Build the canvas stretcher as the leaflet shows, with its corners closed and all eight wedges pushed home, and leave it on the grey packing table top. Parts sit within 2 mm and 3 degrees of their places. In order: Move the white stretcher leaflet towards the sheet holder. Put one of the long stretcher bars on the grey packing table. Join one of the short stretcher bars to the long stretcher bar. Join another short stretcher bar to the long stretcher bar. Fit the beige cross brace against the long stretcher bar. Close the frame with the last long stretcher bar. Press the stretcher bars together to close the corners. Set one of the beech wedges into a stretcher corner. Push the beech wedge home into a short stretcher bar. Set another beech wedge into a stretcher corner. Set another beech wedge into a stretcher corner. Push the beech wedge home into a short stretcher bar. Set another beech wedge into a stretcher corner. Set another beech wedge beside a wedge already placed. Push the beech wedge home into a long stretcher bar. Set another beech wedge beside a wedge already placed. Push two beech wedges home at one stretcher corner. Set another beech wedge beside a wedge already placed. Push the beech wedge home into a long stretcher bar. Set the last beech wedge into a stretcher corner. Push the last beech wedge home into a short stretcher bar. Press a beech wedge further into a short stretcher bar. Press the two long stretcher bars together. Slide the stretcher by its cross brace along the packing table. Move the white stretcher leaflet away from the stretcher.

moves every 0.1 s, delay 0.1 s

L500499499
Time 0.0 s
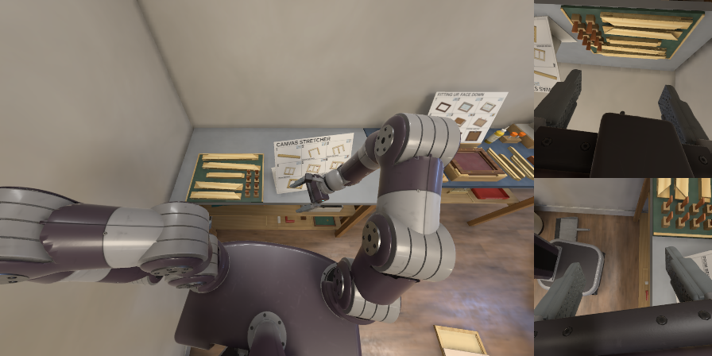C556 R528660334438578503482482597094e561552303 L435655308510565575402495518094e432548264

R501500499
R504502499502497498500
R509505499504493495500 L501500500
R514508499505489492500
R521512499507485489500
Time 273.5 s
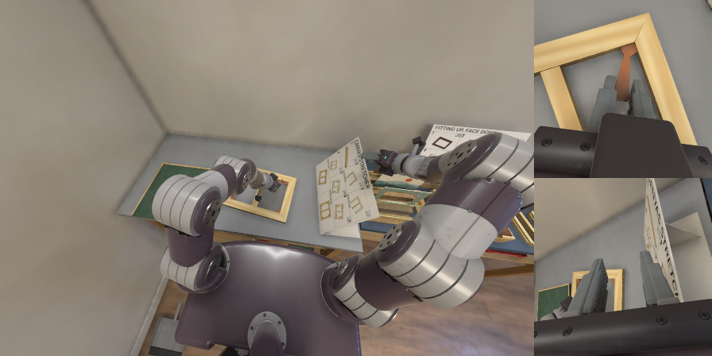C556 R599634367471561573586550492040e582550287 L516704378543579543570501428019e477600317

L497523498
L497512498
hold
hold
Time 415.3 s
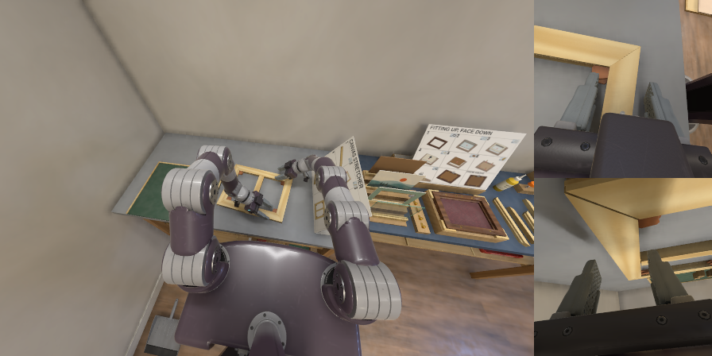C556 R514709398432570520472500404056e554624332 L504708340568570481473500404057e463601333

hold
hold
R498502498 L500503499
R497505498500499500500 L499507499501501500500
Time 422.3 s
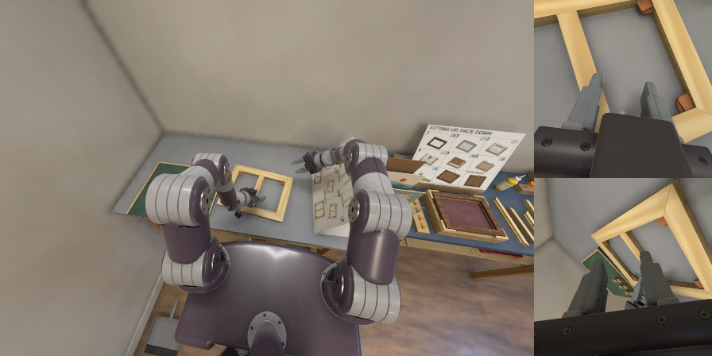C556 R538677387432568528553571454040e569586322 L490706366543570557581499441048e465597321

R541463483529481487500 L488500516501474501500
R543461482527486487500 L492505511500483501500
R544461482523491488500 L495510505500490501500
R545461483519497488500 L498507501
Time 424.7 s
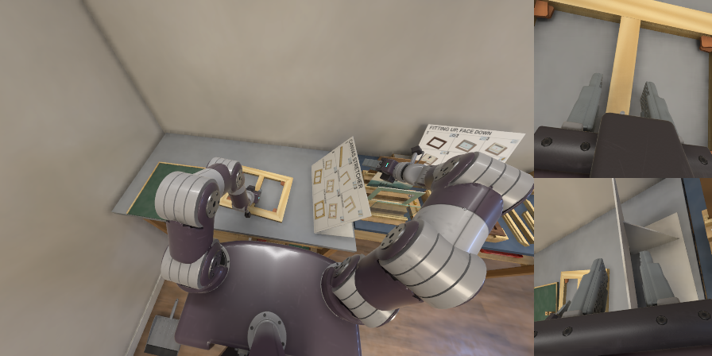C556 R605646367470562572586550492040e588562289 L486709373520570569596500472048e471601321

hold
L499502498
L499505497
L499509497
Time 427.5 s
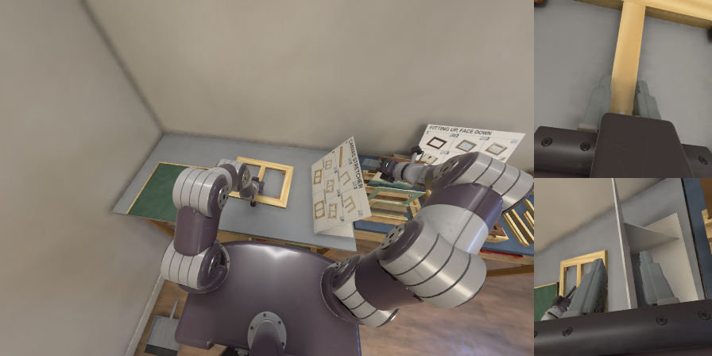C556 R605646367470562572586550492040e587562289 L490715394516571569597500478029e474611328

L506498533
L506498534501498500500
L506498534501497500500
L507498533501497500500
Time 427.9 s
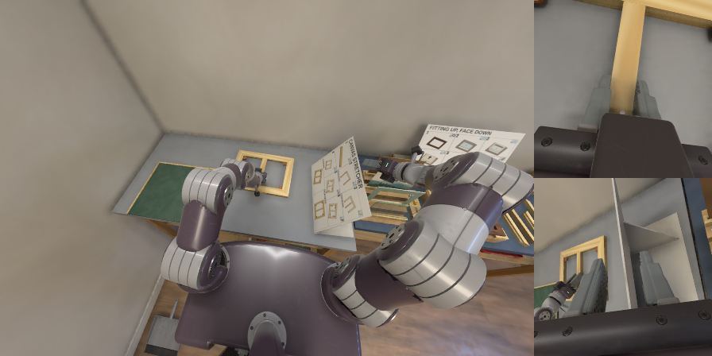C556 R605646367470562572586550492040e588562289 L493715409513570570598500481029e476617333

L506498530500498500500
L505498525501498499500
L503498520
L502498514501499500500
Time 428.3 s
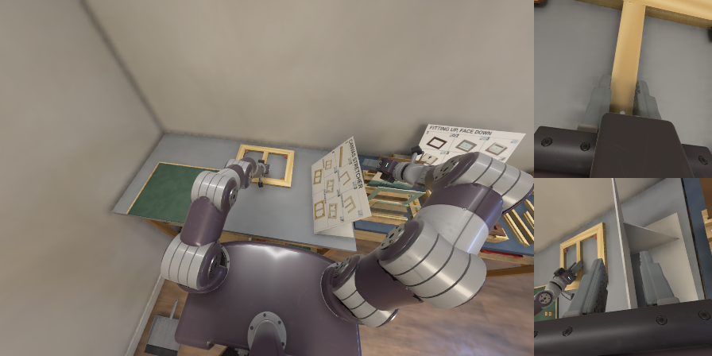C556 R605646367470562572586550492040e587562288 L496715421511571570599499485029e477622337

L501498508
hold
L499499500501500500519
hold
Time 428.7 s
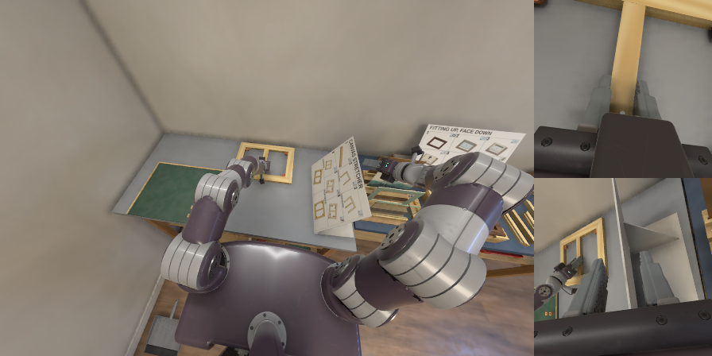C556 R605646367470562572586550492040e587562288 L497715424511570570599499485029e477623338

L499499499
hold
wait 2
L499496499
L499492499
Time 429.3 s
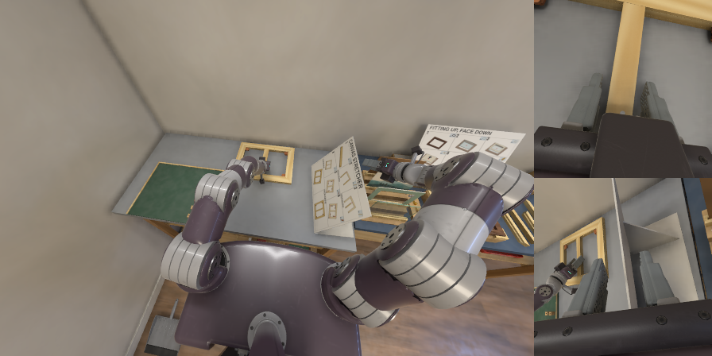C556 R605646367470562572586550492040e587562288 L497715425511570571599500485048e477623338

L499487498
L499482498
L499482499
hold
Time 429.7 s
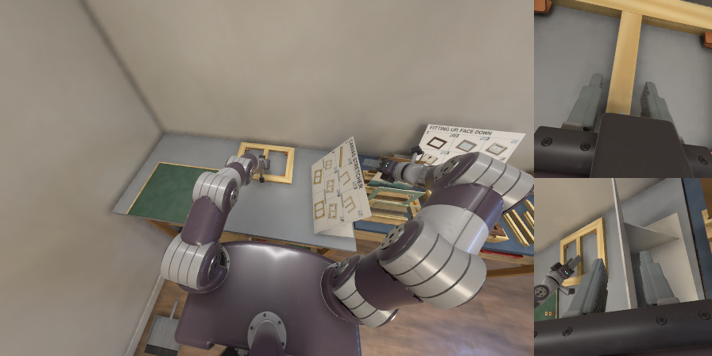C556 R605646367470562572586550492040e587562288 L497709425511570571599500485048e477616338

hold
hold
hold
L499498499
hold
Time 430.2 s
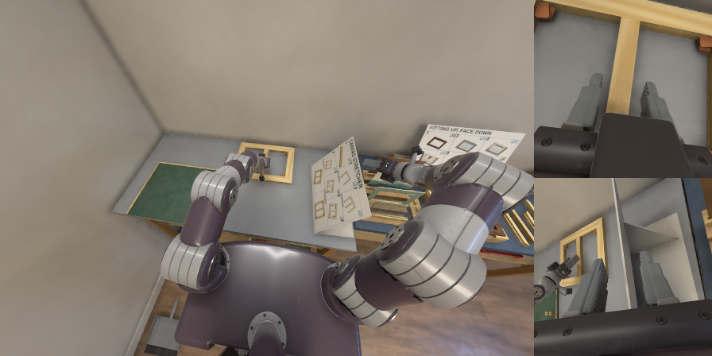C556 R605646367470562572586550492040e587562288 L497708424511570571599500485048e477616338

L498498498
hold
hold
hold
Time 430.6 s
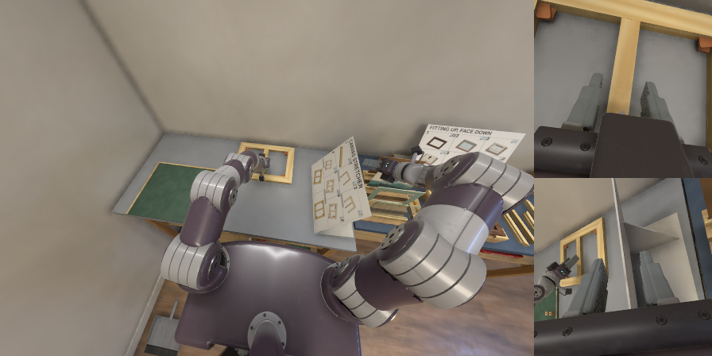C556 R605646367470562572586550492040e587562288 L496707424511570571599500485048e477616338

L499488499
L499474499
L499459499
L497450498
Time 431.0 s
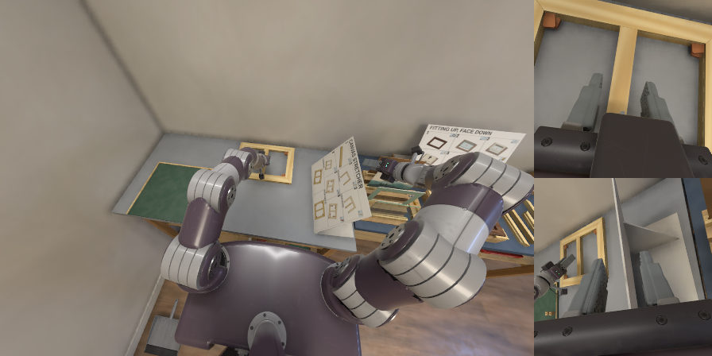C556 R605646367470562572586550492040e587562288 L496698424511570571599500485048e477606337

L491446495500499500500
L481449491
L465466483500498500500
R498499499e500500501 L450484475501497499500e472485475
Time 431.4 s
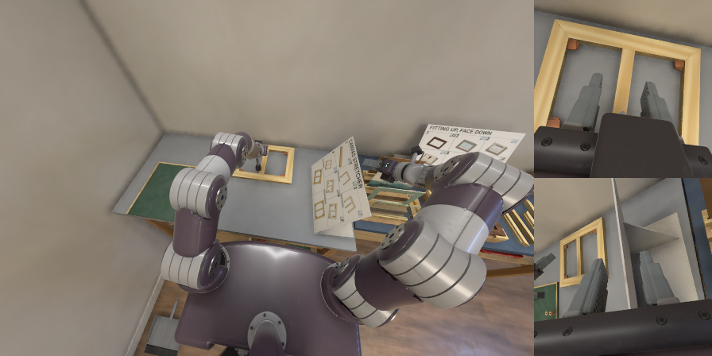C556 R605646367470562572586550493040e587562289 L488678420510569572599500487048e472588332

R495502499e500499501 L443495472501497499500e469492475
R493506499e498504502 L441499471501496500500e482496489
R492510501e499503501 L441499471502496500500e471488487
R491514501500501500500e498507505 L442500471501497499500
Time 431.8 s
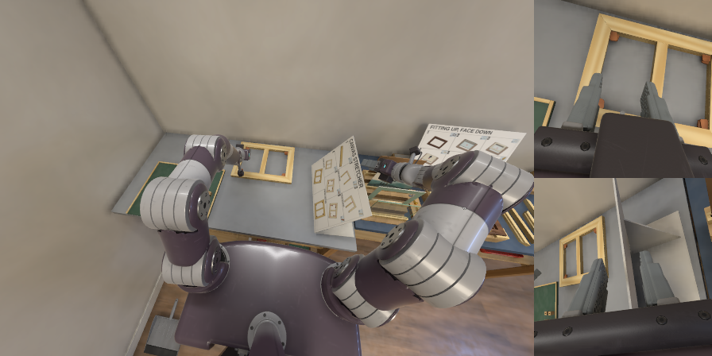C556 R603648368470562572586550492040e588562290 L464676409506567574600500492048e459582323

R490515500 L442500471501497500500
R490514499 L442500471502496500500
R490512499 L442499471502496500500
R492511500 L442499471501496500500
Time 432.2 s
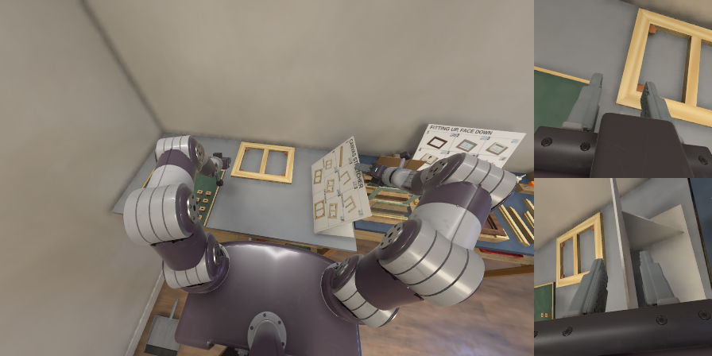C556 R599654368470562572586550492040e587566291 L440676397503565576600499496048e446579318

R493509500 L443499471501496500500
R495506499501501499460 L443499471502496500500
R498503499 L442500471502496500500
R499500499500500500500 L443500472502496500500
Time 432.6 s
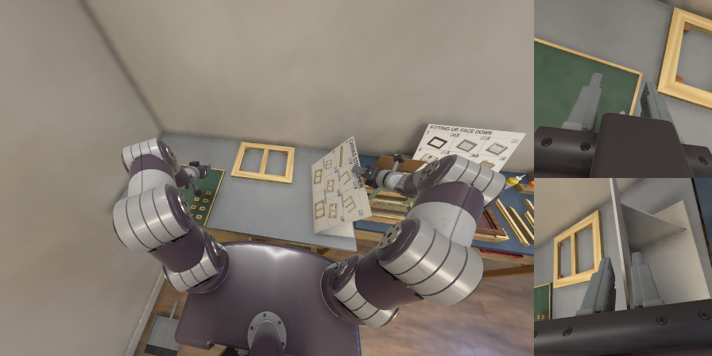C556 R597658368471562573586550492007e586568292 L415676385500563578600499501048e431578312

L450499475502497500500
L458499478501497500500
L467499482
L477499488501498500500
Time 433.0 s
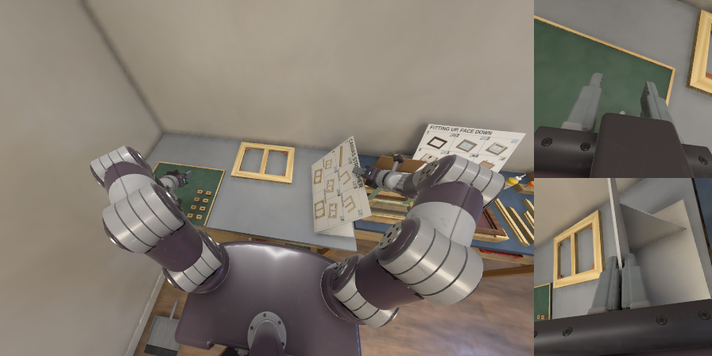C556 R597658368471562573586550492007e587568292 L397675376497562579600499504048e420578307

L488500493
hold
hold
hold
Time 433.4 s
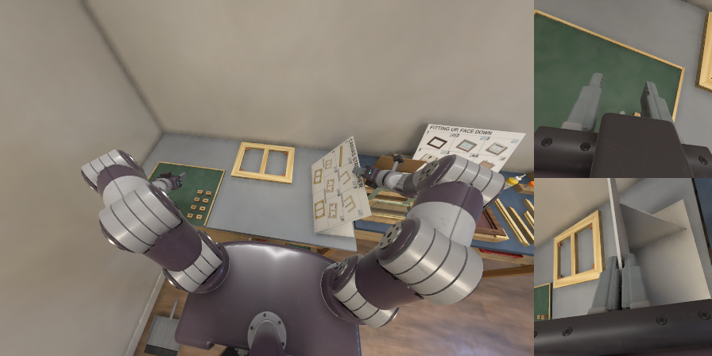C556 R597658368471562573586550492007e587568292 L393676374496561579600499506048e418579306

hold
R500499498
hold
R500499498 L501499499
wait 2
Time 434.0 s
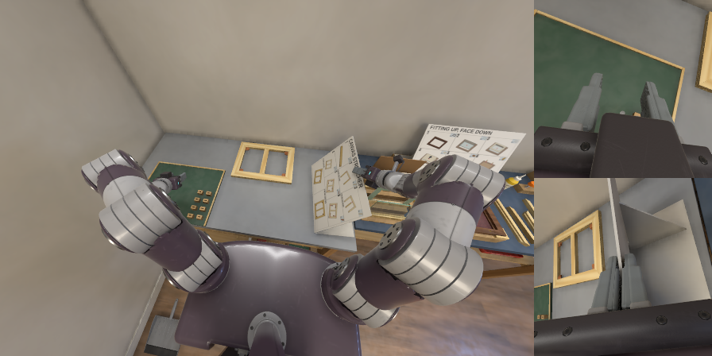C556 R597658368471562573586550492007e587568292 L394676374496561579600499506048e418579306

hold
R495496499500500499500
R490492499500500497500
R483488500499499495500
R478484500499499495500
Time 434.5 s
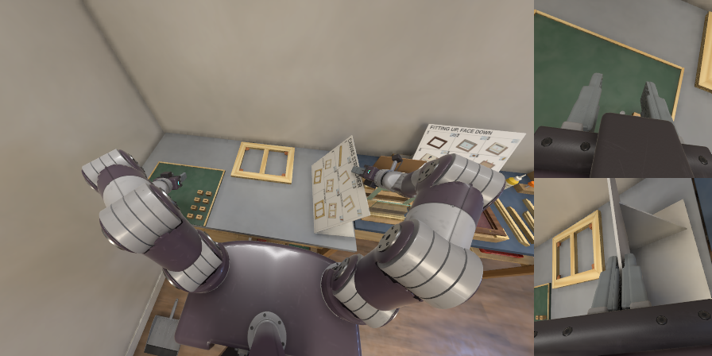C556 R594656368474564573588547491007e582564291 L394676374496561579600499506048e418579306

R473480501500499495500
R470478502500499495500
R469477501500497497500
R469477500500495498500
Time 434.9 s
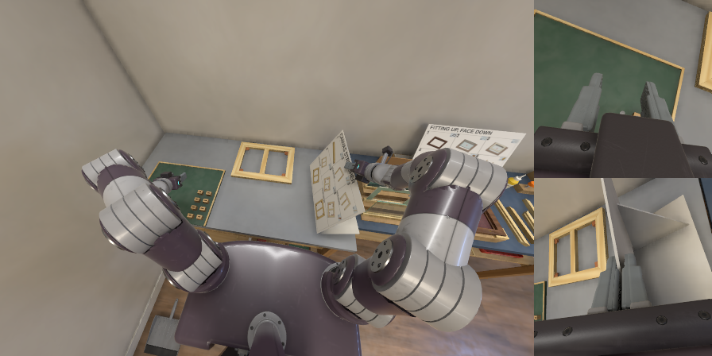C556 R583648369479567571592539491007e572556287 L394676374496561579600499506048e419579306

R467480498501490499500
R463485495501486501500
R462490493501483501500
R464494492501482501500
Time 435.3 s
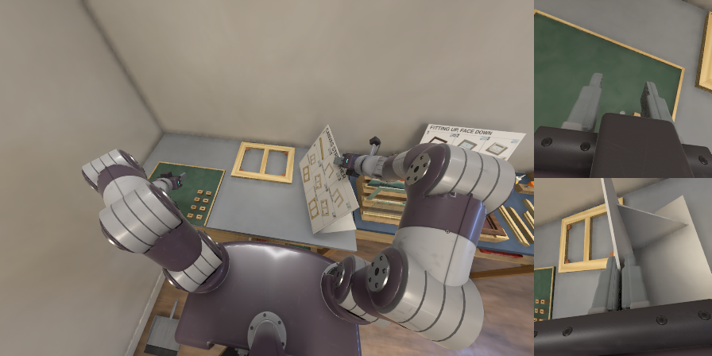C556 R567641368469567567593537506007e566552285 L394676374496561579600499506048e419579306

R465497491500481501500
R467498490500481501500
R468498490501481501500
R468498490501481501500
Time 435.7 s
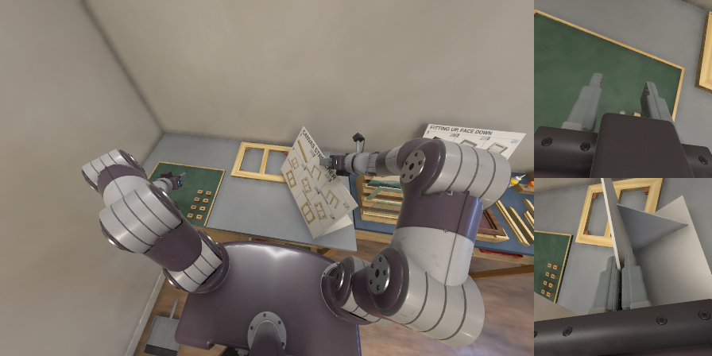C556 R552640364452567556587537531007e564551286 L394676374496561579600499506048e419579306

R468499490500481501500
R468499490500482501500
R468499490500482501500
R469498489501481501500
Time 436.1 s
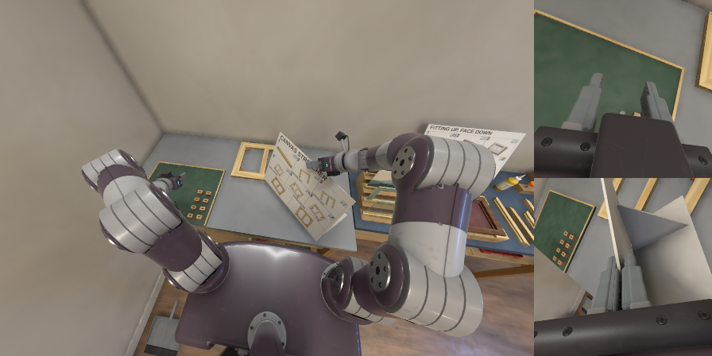C556 R538640360438567540575537554007e562552290 L394676374496561579600499506048e419579306

R469498489501481501500
R469499490500482501500
R470499490500482501500
R470498490500482501500
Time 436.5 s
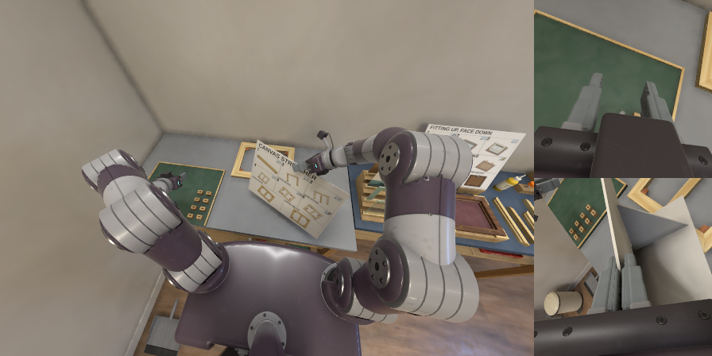C556 R524640356429567521557537573007e558553295 L394676374496561579600499506048e419579306

R470498490500482501500
R470498490500482501500
R470499489501482501500
R470499490501482501500
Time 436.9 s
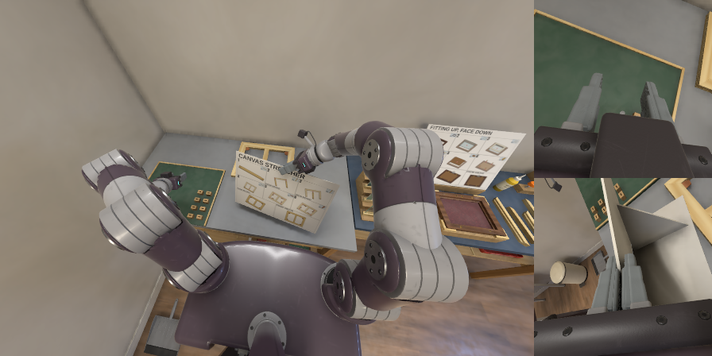C556 R510640352426567500535538586007e553556300 L394676374496561579600499506048e419579306

R471500489500482501500
R472500489500483501500
R475502490500485501500
R480504491500488501500
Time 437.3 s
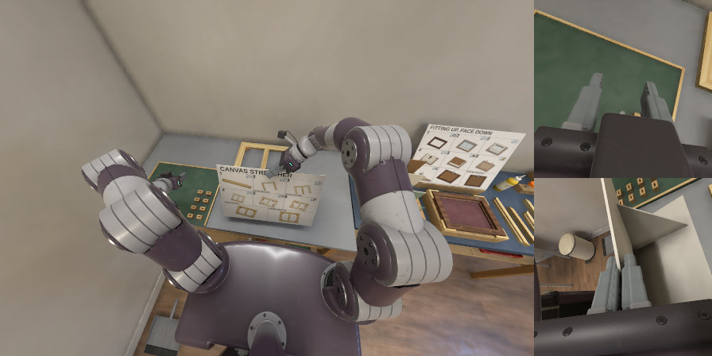C556 R497641348428567481510538592007e546560305 L394676374496561579600499506048e419579306

R488508494500493500500
R496509497500497500500 L501498498
R500505498
hold
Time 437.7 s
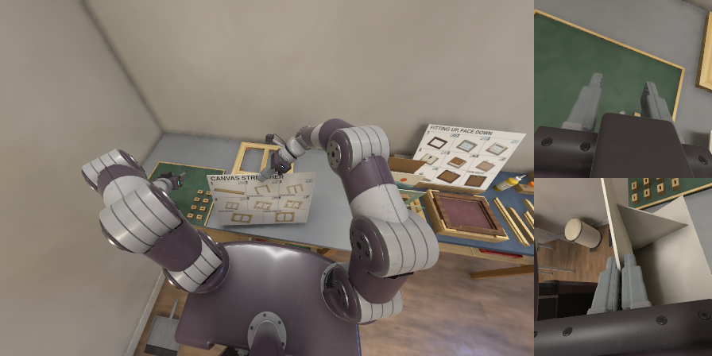C556 R492645346431567473501538593007e544563308 L394676374496561579600499506048e419579306

hold
hold
hold
R502499499
hold
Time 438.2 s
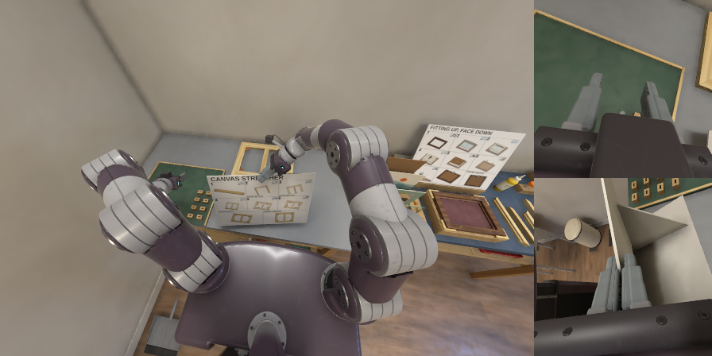C556 R492645346431567474501538593007e544563308 L394676374496561579600499506048e419579306

hold
hold
R502501501
R503504504500501501500
R504506508500502501500
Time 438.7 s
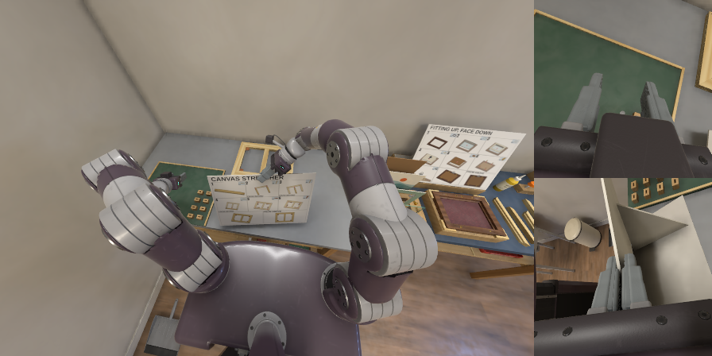C556 R493646347430567474501538593007e544564309 L394676374496561579600499506048e419579306

R504508510
R503511510499501500500
R503512509
R502511511498501500500
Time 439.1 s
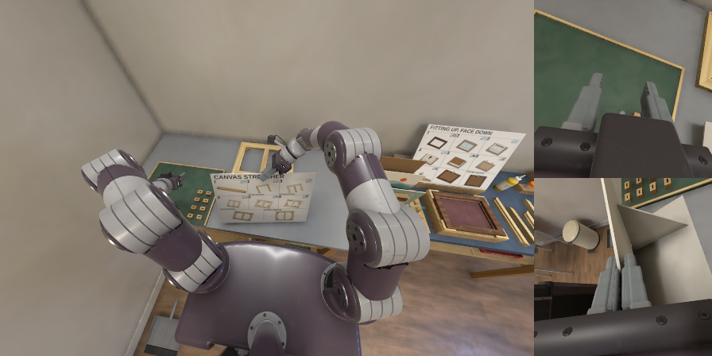C556 R493650351429566474502539592007e544569313 L394676374496561579600499506048e419579306

R501508513497501500500
R501506514497501500500
R501506514497500501500
R501507514496500501500
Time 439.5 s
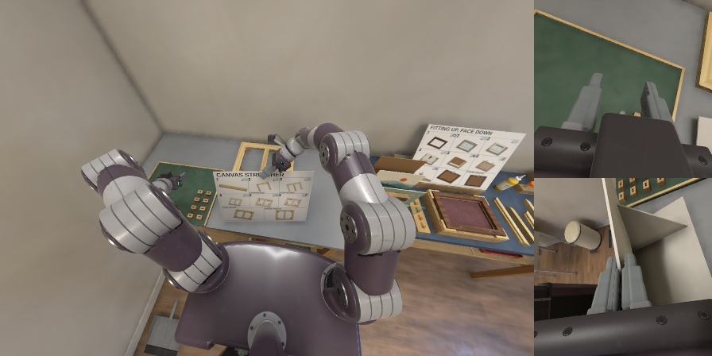C556 R494654357430565471503543590007e544577320 L394676374496561579600499506048e419579306

R501507513496501501500
R500507511497501500500
R500506509498501500500
R500504506498501500500
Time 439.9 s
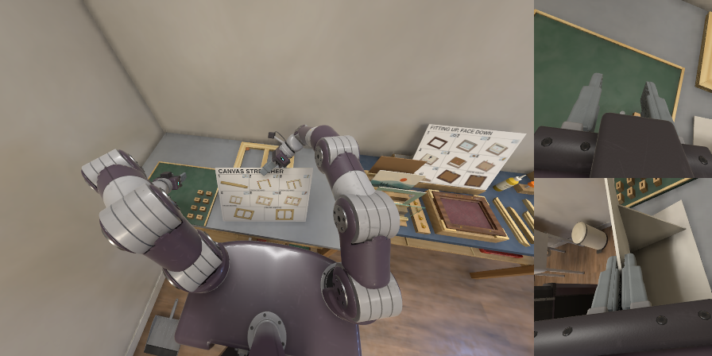C556 R493657363429562467502549587007e544585325 L394676374496561579600499506048e419579305

R500503504
hold
hold
hold
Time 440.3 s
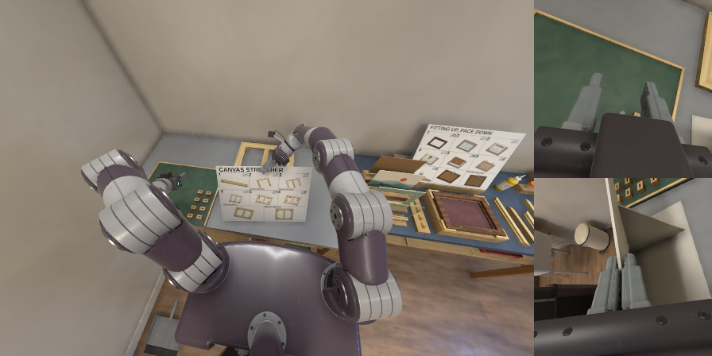C556 R493658365429562466502551586007e544588326 L394676374496561579600499506048e419579306

R501499499500500500500
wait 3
R501499499500500500500
hold
hold
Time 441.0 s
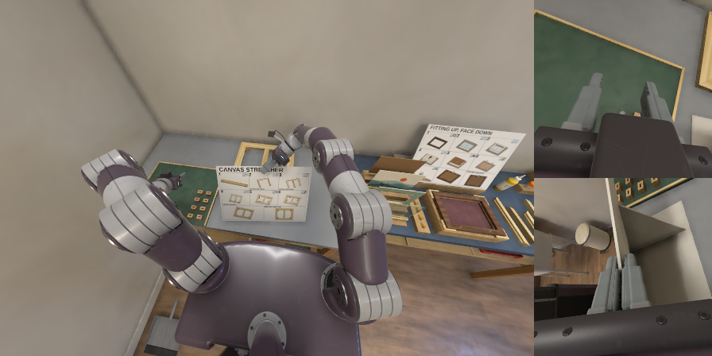C556 R493658365429561465502551586007e544588326 L394676374496561579600499506048e419579306

hold
R501499499500500500533
R501499499501500500500
R501500499
R501500498501501500500
hold
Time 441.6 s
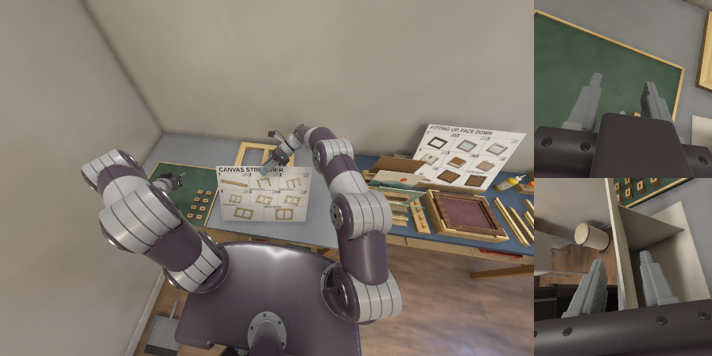C556 R493658365429562466502551586040e544587326 L394676374496561579600499506048e419579305

R501499499
hold
hold
hold
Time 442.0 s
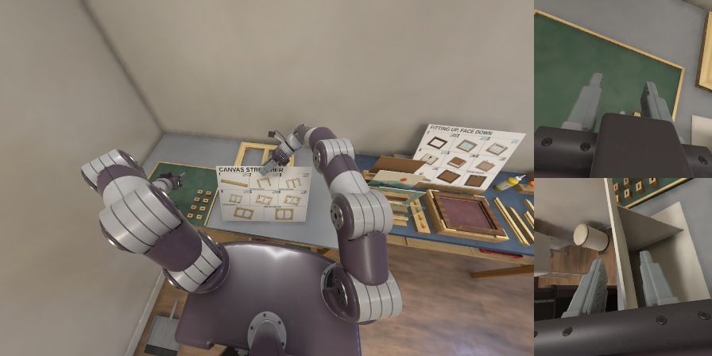C556 R493658365429562467503550586040e544587326 L394676374496561579600499506048e419579305

R501496500
R501491503
R501483508
R501474513
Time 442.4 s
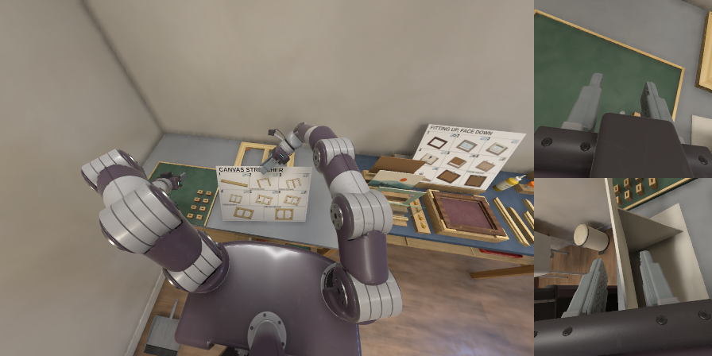C556 R493654367429562467503550586040e544587326 L394676374496561579600499506048e419579306

R506468514501502500500
R514464512501505500500
R525464504501510500500
R535470494502514501500
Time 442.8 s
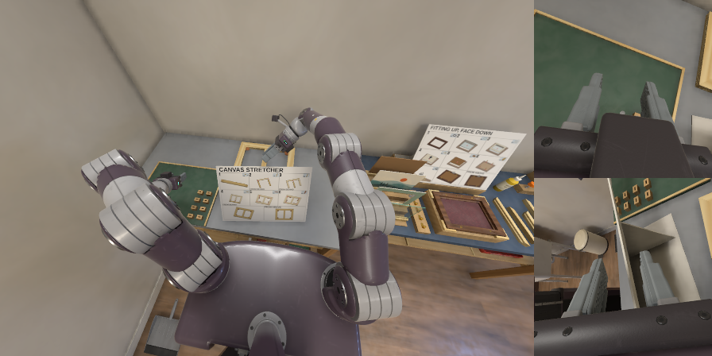C556 R499640372427563473510549586040e549579323 L394676374496561579600499506048e419579305

R541477488503516501500
R544482486503517500500
R545486486503518500500
R546489486502518500500
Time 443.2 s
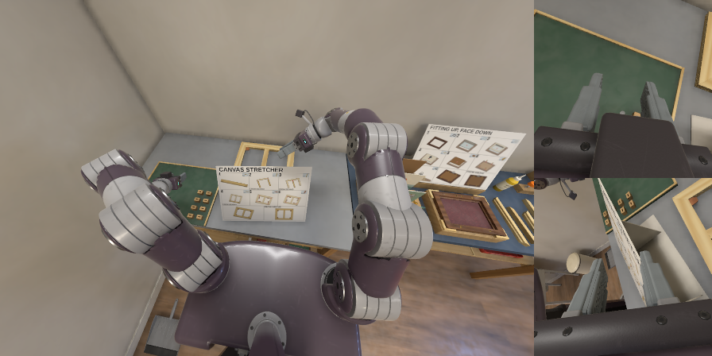C556 R517632369422562497532545583040e558562310 L394676374496561579600499506048e419579306

R547492486502518500500
R548494486503518500500
R548495486503518499500
R548496486502518499500
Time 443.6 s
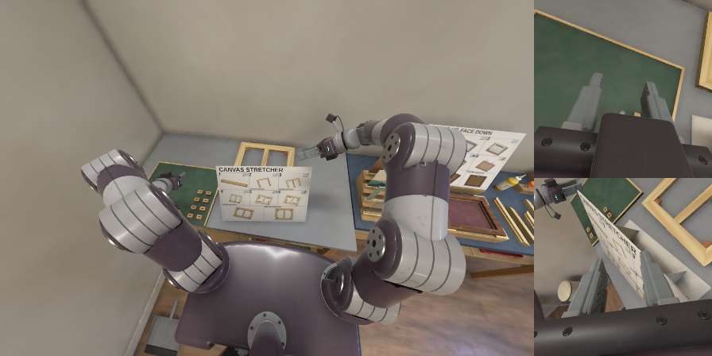C556 R538629363424561521554542573040e566553297 L394676374496561579600499506048e418579306

R545496487502517500500
R541497488502516500500
R534498490502513500500
R525499492501509499500
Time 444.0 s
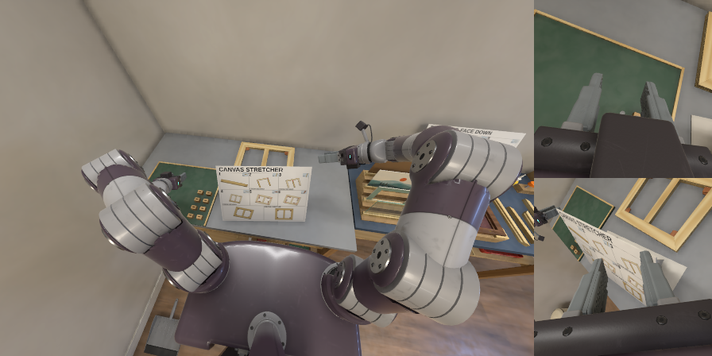C556 R555627359431560541570540559040e571550287 L394676374496561579600499506048e418579306

R515499495500506499500
R507500497
R502500498
hold
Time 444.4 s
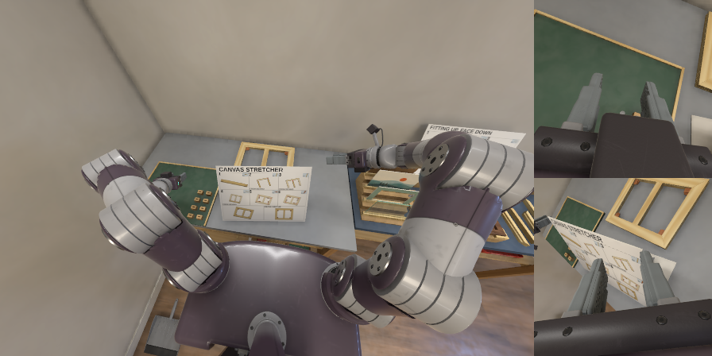C556 R559627358434560544573540556040e571549285 L394676374496561579600499506048e419579306

hold
hold
hold
hold
